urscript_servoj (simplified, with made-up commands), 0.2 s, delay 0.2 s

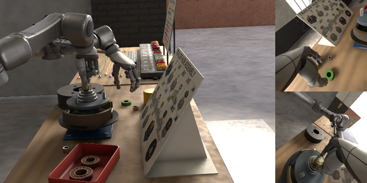R joints 92 50 -65 105 110 -62 -13, 595 4 168, 0 0 -100, 4 100 0, 16, tips 15 29 135, 16 74 136, 7 47 80, -11 43 71. L joints 61 63 -47 105 72 -67 25, 711 256 78, 0 0 -100, -87 49 0, 54, tips 13 -16 134, 25 -86 136, 6 -86 136, -11 -43 72. Torso joints 543. Base. Camera 789 -1104 487, -2 95 -30, 100 1 -4
right: servoj([1.6019, 0.8684, -1.1280, 1.8369, 1.9279, -1.0831, -0.2204])
right: rq_move(217)
right: set_thumb([0.015, 0.029, 0.135])
right: set_index([0.016, 0.074, 0.136])
right: set_middle([0.007, 0.047, 0.080])
right: set_ring([-0.011, 0.043, 0.071])
left: servoj([1.0692, 1.1009, -0.8269, 1.8369, 1.2499, -1.1701, 0.4303])
left: rq_move(123)
left: set_thumb([0.013, -0.016, 0.134])
left: set_index([0.025, -0.086, 0.136])
left: set_middle([0.006, -0.086, 0.136])
left: set_ring([-0.011, -0.043, 0.072])
set_torso([0.543])
set_base([0.000, 0.000, 0.0000])

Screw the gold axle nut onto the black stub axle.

right: servoj([1.6120, 0.8879, -1.1502, 1.8757, 1.8788, -1.0467, -0.1121])
right: rq_move(255)
right: set_thumb([0.016, 0.043, 0.131])
right: set_index([0.018, 0.059, 0.132])
right: set_middle([0.007, 0.047, 0.077])
right: set_ring([-0.011, 0.043, 0.068])
left: servoj([1.0691, 1.1024, -0.8260, 1.8396, 1.2507, -1.1707, 0.4315])
left: set_middle([0.006, -0.085, 0.135])
left: set_ring([-0.010, -0.043, 0.071])
